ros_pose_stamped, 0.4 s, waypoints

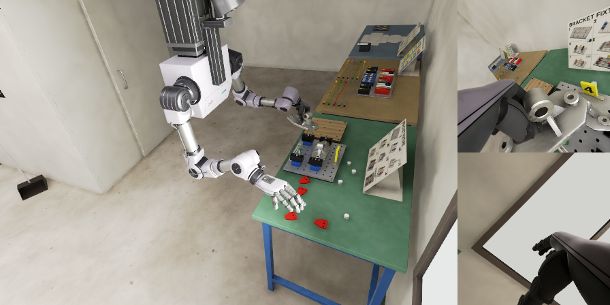R 535 -314 405, 51 -19 -84, 85 -7 53, 96, tips 15 -12 123, 26 105 124, 5 106 125, -16 106 122, -40 102 103. L 348 476 287, -1 0 -100, -39 -92 0, 12, tips 15 -33 124, 22 -60 125, 5 -59 125, -12 -43 56, -28 -40 51. Base. Camera 757 -930 1152, -47 65 -60, 86 49 -13
right_pose: {position: {x: 0.5346, y: -0.3135, z: 0.4052}, orientation: {x: 0.719, y: 0.635, z: 0.134, w: 0.249}}
right_gripper: {position: 0.0960}
right_thumb: {thumb_x: 0.0150, thumb_y: -0.0121, thumb_z: 0.1231}
right_index: {index_x: 0.0259, index_y: 0.1054, index_z: 0.1244}
right_middle: {middle_x: 0.0050, middle_y: 0.1063, middle_z: 0.1253}
right_ring: {ring_x: -0.0161, ring_y: 0.1062, ring_z: 0.1217}
right_little: {little_x: -0.0397, little_y: 0.1020, little_z: 0.1032}
left_pose: {position: {x: 0.3478, y: 0.4763, z: 0.2871}, orientation: {x: 0.980, y: -0.198, z: -0.005, w: 0.001}}
left_gripper: {position: 0.0117}
left_thumb: {thumb_x: 0.0153, thumb_y: -0.0331, thumb_z: 0.1239}
left_index: {index_x: 0.0216, index_y: -0.0601, index_z: 0.1249}
left_middle: {middle_x: 0.0050, middle_y: -0.0594, middle_z: 0.1252}
left_ring: {ring_x: -0.0118, ring_y: -0.0432, ring_z: 0.0561}
left_little: {little_x: -0.0278, little_y: -0.0405, little_z: 0.0506}
base: {forward: 0.0000, left: 0.0000, turn_left: 0.000}

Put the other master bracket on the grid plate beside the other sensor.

right_pose: {position: {x: 0.5348, y: -0.3131, z: 0.4052}, orientation: {x: 0.719, y: 0.635, z: 0.134, w: 0.250}}
left_pose: {position: {x: 0.3455, y: 0.4918, z: 0.2287}, orientation: {x: 0.902, y: -0.432, z: 0.001, w: 0.001}}
left_gripper: {position: 0.0000}
left_thumb: {thumb_x: 0.0198, thumb_y: -0.0700, thumb_z: 0.1051}
left_index: {index_x: 0.0196, index_y: -0.0403, index_z: 0.1159}
left_middle: {middle_x: 0.0050, middle_y: -0.0413, middle_z: 0.1162}
left_ring: {ring_x: -0.0117, ring_y: -0.0428, ring_z: 0.0561}
left_little: {little_x: -0.0276, little_y: -0.0405, little_z: 0.0505}
base: {forward: 0.0002, left: 0.0000, turn_left: 0.000}
